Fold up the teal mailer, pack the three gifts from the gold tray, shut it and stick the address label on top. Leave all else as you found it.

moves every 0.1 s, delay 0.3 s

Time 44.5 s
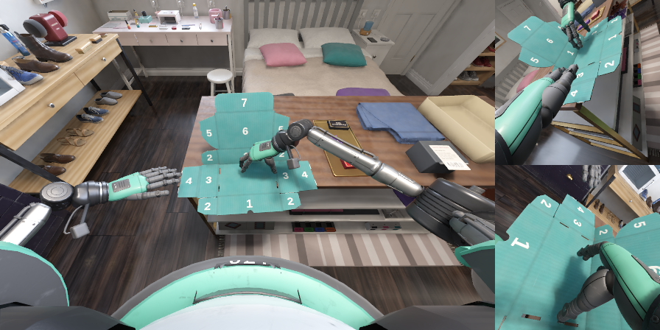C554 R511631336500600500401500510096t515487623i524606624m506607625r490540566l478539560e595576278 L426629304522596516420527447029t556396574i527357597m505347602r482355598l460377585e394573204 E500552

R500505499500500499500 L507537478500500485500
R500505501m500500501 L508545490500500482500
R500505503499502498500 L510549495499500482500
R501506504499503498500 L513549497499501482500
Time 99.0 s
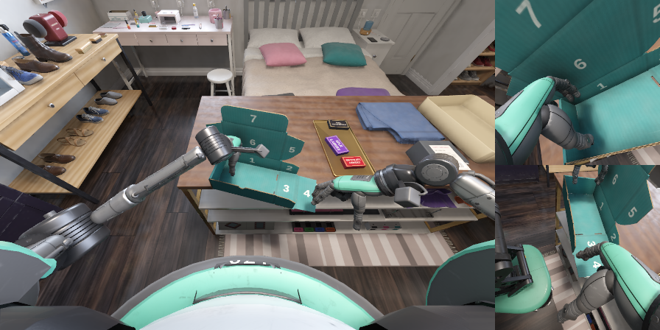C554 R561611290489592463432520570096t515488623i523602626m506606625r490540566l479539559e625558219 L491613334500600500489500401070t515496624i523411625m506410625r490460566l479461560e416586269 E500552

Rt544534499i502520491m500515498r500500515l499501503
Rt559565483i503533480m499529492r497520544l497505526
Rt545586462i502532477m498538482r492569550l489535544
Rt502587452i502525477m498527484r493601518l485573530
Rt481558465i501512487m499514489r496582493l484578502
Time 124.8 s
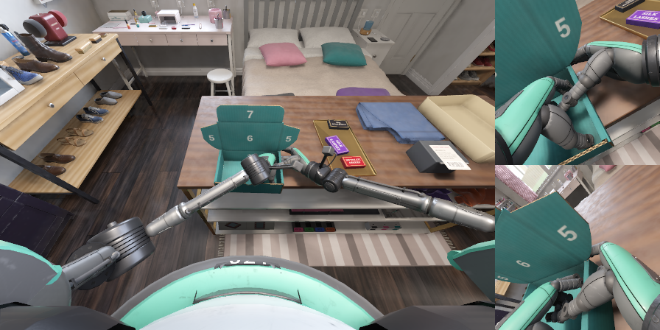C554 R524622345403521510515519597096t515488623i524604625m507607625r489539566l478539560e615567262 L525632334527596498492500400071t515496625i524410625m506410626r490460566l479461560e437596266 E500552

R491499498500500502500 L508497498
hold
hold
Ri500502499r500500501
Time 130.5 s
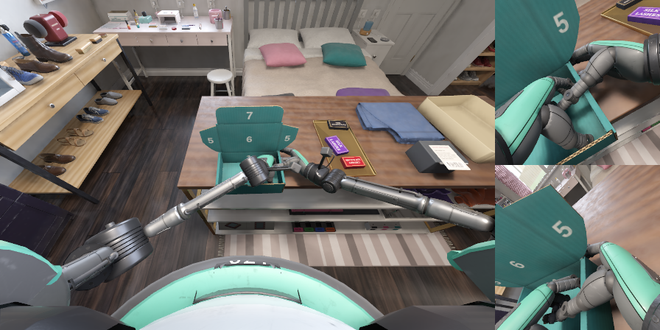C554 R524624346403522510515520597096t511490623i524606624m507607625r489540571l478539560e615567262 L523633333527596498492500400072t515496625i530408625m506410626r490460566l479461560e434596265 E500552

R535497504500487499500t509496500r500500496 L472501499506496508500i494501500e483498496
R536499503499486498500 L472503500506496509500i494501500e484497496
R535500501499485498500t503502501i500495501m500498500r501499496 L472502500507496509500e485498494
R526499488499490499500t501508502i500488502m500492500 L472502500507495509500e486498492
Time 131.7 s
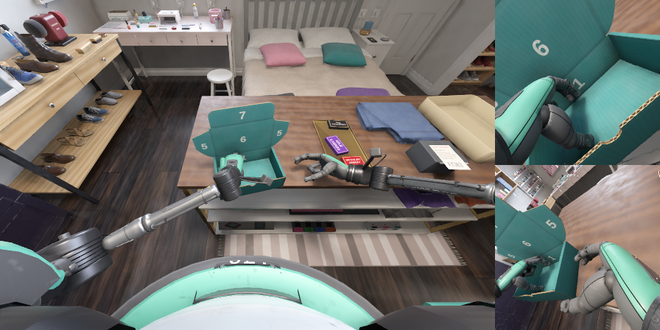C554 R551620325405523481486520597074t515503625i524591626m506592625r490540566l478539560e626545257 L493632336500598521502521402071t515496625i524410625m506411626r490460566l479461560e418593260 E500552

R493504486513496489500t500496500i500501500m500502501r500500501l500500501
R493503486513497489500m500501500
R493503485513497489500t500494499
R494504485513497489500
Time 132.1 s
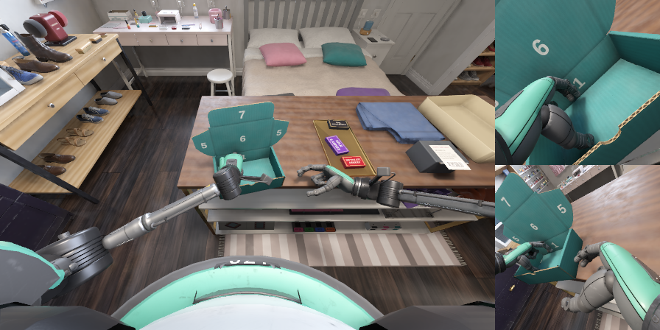C554 R550622316409537482484507598065t515509625i523588626m506588625r490540565l479539559e628544251 L492632336500598521502521402070t515496625i524410625m506410626r490460566l479461560e418593260 E500552

R494504486513497489500
R493503486513496489500
R493503486514496489500 Lt499501499
R493504486514497490500
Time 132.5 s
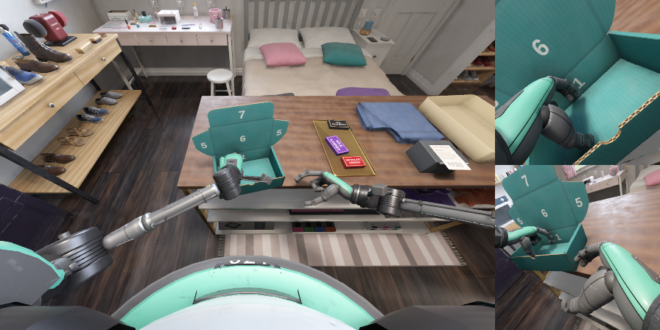C554 R547625310417555488479491597071t515504624i524590626m506590625r490540566l478539560e629543246 L492632336500598521502521402070t515496625i524410625m506410626r490460566l479461560e418593260 E500552

R494504486513497490500
R493504487513497489500 Lt499502500
R492504489514497489500 Lt500502500
R489504492512499489500
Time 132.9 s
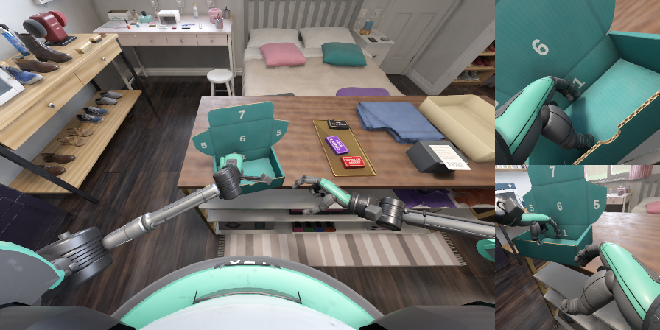C554 R545626305426567495473477593072t515504624i524590626m506590625r490540566l478539560e630542243 L492632336500598521502521402070t515496624i524410625m506410626r490460566l479461560e418593260 E500552

R485504494510501489500
R480505495509504490500 Lt500502501
R477507498508506490500
R476509500507507488500
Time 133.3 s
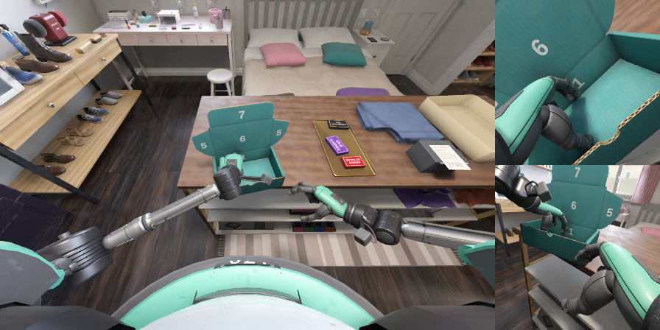C554 R541629300439579509465463586072t515504624i524590626m506590625r490540566l478539560e630544241 L492632336500598521502521402071t514496624i524410625m506410626r490460566l479461560e418593260 E500552

R474510501507508487500 Lt501502500
R476510503507508487500 L500501502
R485506510504505491500e488518520 L500501510
R495502518 L500501518
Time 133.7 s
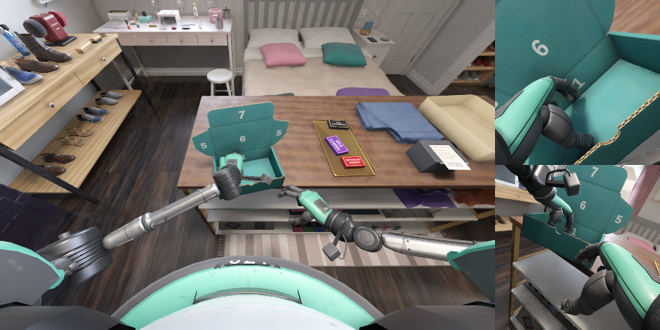C554 R531632300454586523467459585072t515503624i524590626m506590625r490540566l478539560e626554247 L492632336500598520502520402070t514496625i524410625m506410626r490460566l479461560e418593260 E500552

R500500523 L500502522
R500500524 L501502522501501500500m500499499
R499499524500501500500 L500502522
R499499524 L499502522
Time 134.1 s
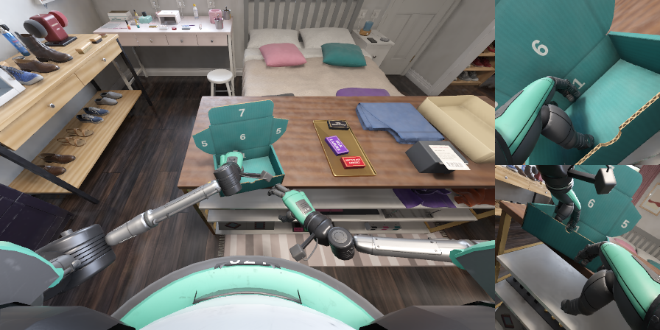C554 R527635306465589530468458585072t515503624i524590626m506590625r490540566l478539560e623559254 L493632341500598521502521402071t515497625i524410625m506411626r490460566l479461560e421593263 E500552

R499499523 L499502522
R501497519 L499500519500501500500t501499499m500497500
R506490504 L500491503
R513482490 L500479488501500500500e491497500
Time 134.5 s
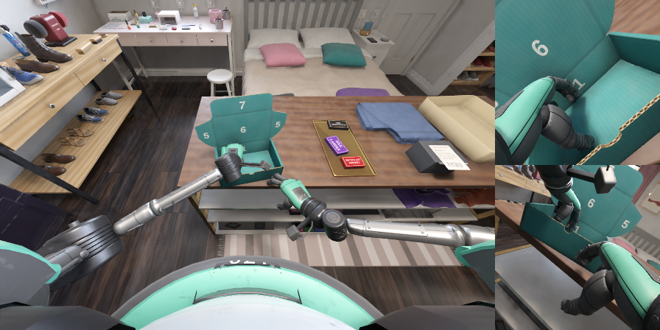C554 R526635316465589530469458585072t515503624i524590626m506590625r490540566l478539560e621560258 L493632350500598521501521402072t515498624i524410625m506412625r490460566l479461560e423592267 E500552

R524475489 L498465484t500500501
R533470495 L496457486m500501500
R537469501 L492455488
R538470504 L485459488
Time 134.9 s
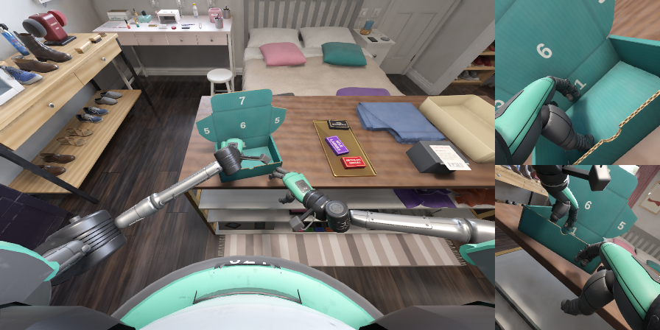C554 R529631317465589530469459585072t515504624i524590626m506590625r490540566l478539560e623556255 L493628351500598521500521402072t516497624i524410625m506409625r490460566l479461560e422591267 E500552

R538469504 L473468487
R538470503500501500500 L463476485e466486488
R540476501501504498500 L458481483e461482483
R543482500501506496500 L457484484
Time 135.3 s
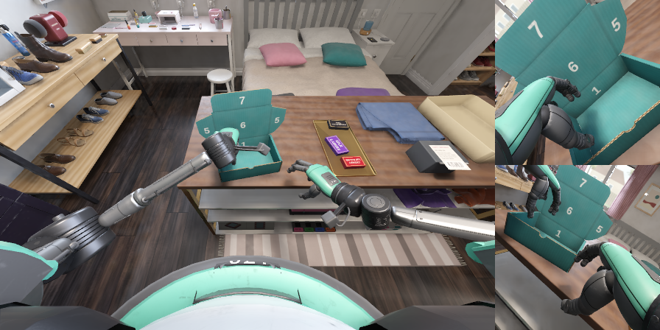C554 R546616317465589531469458585072t515503624i524590626m506590625r490540566l478539560e631537238 L487608344500598521500521402071t515497625i524410625m506410625r490460566l479461560e414587267 E500552

R545485500501507495500 L457485484
R545486501502507495500 L457486485
R545485501502507495500e494487470 L456491487499502500500
R543486501501506495500 L457496488498504499500
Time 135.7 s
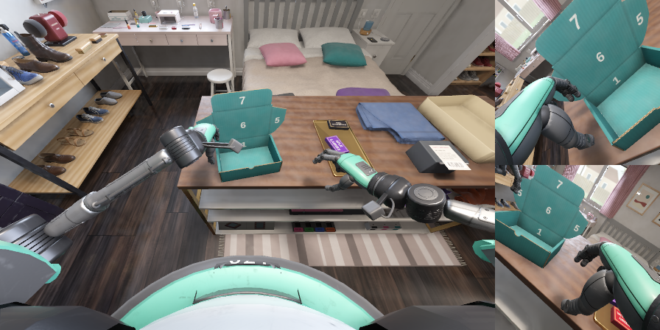C554 R562607318469589533472458587072t515503624i524590626m506590625r490540566l478539560e631528228 L472601338500598521500521402071t515497625i524410625m506410625r490460566l479461560e401581261 E500552

R537487500501506495500 L461498490498506497500
R532490500501505496500 L466498492497507496500
R530491501501505496500 L469498493498506496500
R529491501501504496500 L472498494502505496500e491405489
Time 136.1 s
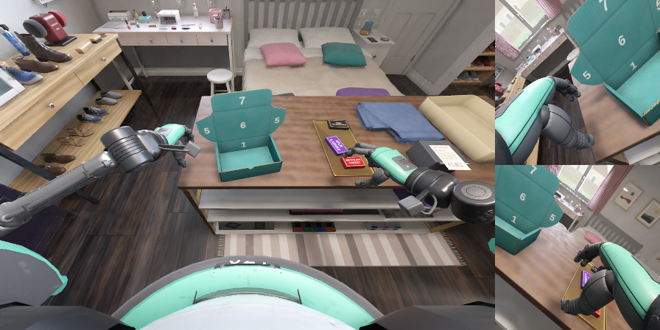C554 R584600319481590538478458588072t515503624i524590626m506590625r490540566l478539560e628521214 L451597332502598520496520402071t515497625i524410625m506410625r490460566l479461560e379557244 E500552

R528491500501504497500 L474498493505504497500e502417491
R527491500501504497500 L472497491506504498500e507443484
R518494500501503498500 L466498489508502500500e506466474
L459498487511499502500
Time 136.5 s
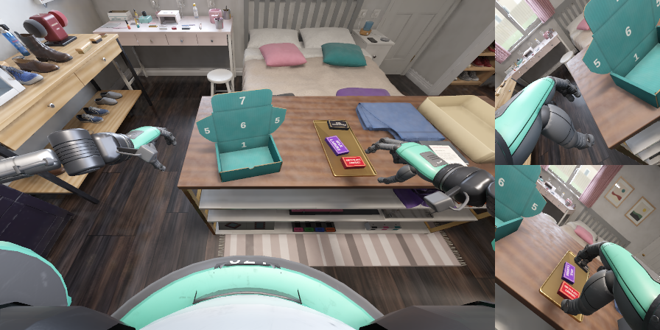C554 R597596319489591541481458589072t515504624i524590626m506590625r490540566l478539560e626519208 L439596328510597520488521403071t515497625i524410625m506410625r490460566l479461560e375521238 E500552

L457498486510498503500
L457498486508499503500
L458498487506500503500
L459498488505502501500
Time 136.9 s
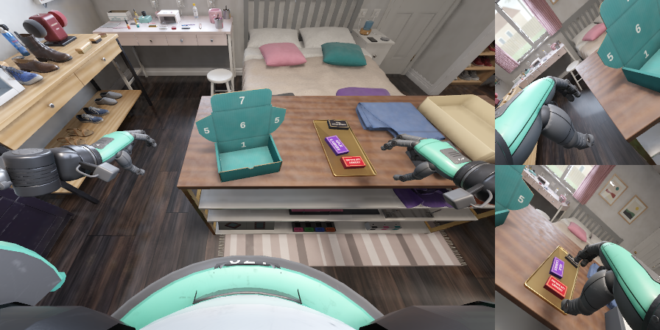C554 R603594319492591542484457589072t515504624i524590626m506590625r490540566l478539560e625519206 L423594324509594533487534407071t515497625i524410625m506410625r490460566l479461560e377511224 E500552

L471500491503502500500
L487501496501501500500
hold
R501500500 L500500501
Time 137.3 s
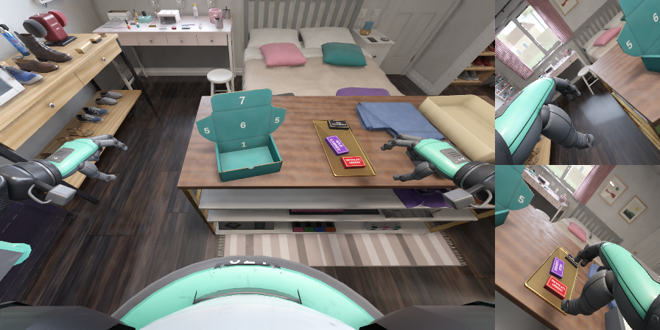C554 R603594319492590542484457589072t515503624i524590626m506590625r490540566l478539560e625519206 L405593319507591542485542411071t515497625i524410625m506410625r490460566l479461560e380517207 E500552

R501500500
hold
B502496504
B509485514
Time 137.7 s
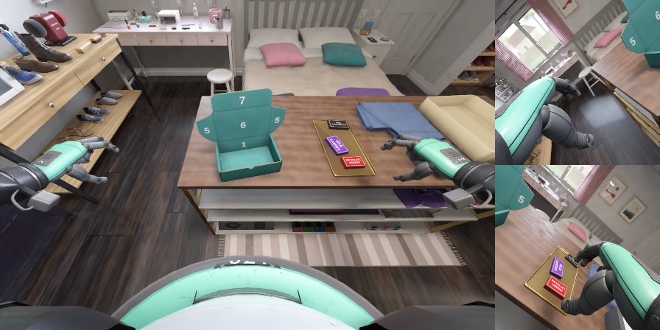C554 R604594319492591542484458589072t515504624i524590626m506590625r490540566l478539560e625519206 L403594318507591542485542411071t515497625i524410625m506410625r490460566l479461560e380518206 E500552

B519472526
B526463536
B530458540
B529458540
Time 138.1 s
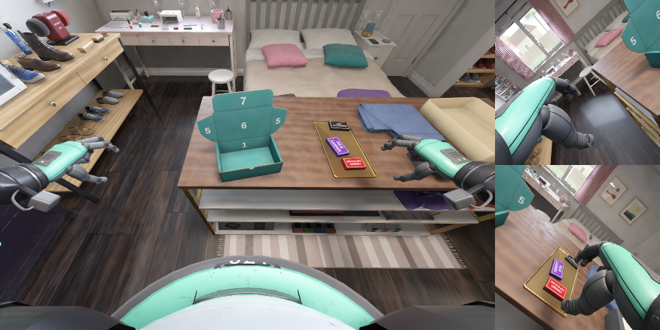C554 R604593320493590542483457589072t515503624i524590626m506590625r490540566l478539560e630519210 L404594319508590542485543411071t515497625i524410625m506410625r490460566l479461560e385518208 E500552

B526466536
B519478526
hold
L509498509
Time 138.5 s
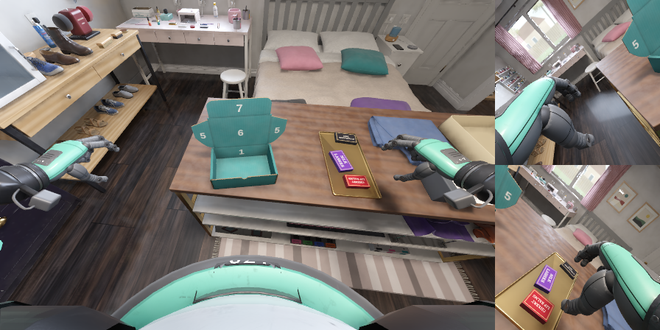C554 R606593321493590542483457589072t515504624i524590626m506590625r490540566l478539560e632522213 L406594320507590543485543411071t515497625i524410625m506410625r490460566l479461560e386516212 E500552

L503496503
L499496500501500500500
R503502497
L505496508
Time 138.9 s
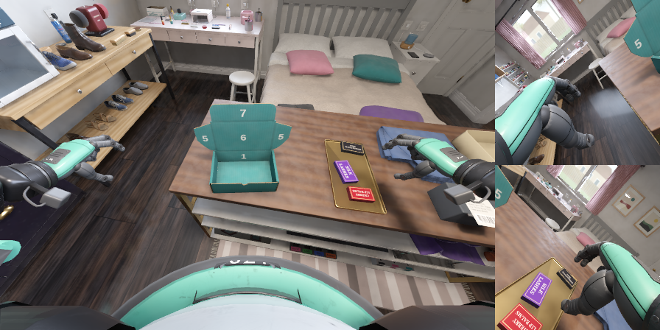C554 R608594322492591541484458589072t515504624i524590626m506590625r490540566l478539560e630523209 L408595320507591541485542411071t515497625i524410625m506410625r490460566l479461560e383515213 E500552

L506496509500500501500
R505505501
hold
R503502498
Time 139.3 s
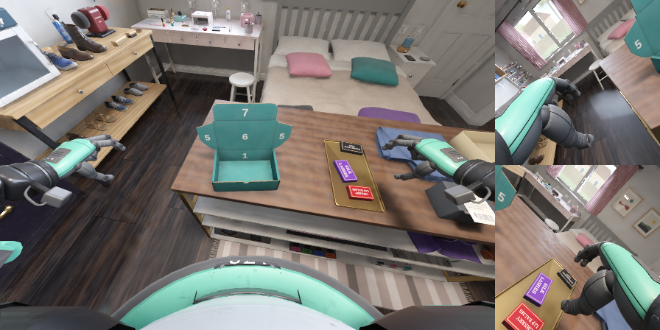C554 R609594322493591542483458589072t515504624i524590626m506590625r490540566l478539560e632523211 L409594321508590542485543411071t515497625i524410625m506410625r490460566l479461560e385515215 E500552

R504504500500499500500t500499500i500501500m500501500 L503497504
R504508505498493498500
R503511509497487497500
R503512510497484497500m500501500
